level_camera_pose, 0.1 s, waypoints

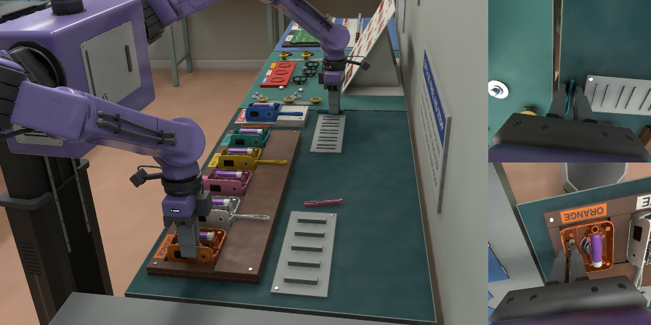R -135 571 820, 0 100 0, 21 0 98, 10. L 235 600 1553, 0 100 0, -30 0 -95, 18. Base. Camera 618, -3 44 90, 100 6 0
R466643455500600500521500598010 L559650638500600500470500405018 B500500500

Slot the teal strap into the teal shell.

R466643455498600500521501598000 L559650638500600500469500405018
